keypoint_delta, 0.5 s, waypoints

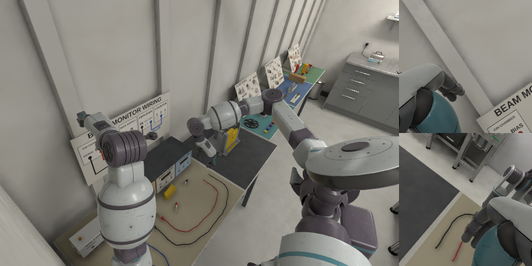R 112 958 900, -16 98 10, 84 19 -51, 53, tips 21 22 153, 29 94 155, 6 95 155. L -292 505 541, -39 85 36, 63 53 -57, 119, tips 21 14 152, 30 -130 154, 6 -130 154. Base. Camera 1113, 5 64 77, 100 -9 0

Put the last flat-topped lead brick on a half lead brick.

R398543336476485507475501513t500500500i500500500m500500500 L500499500500499500500499500t500500500i500500500m500500500 B500500500
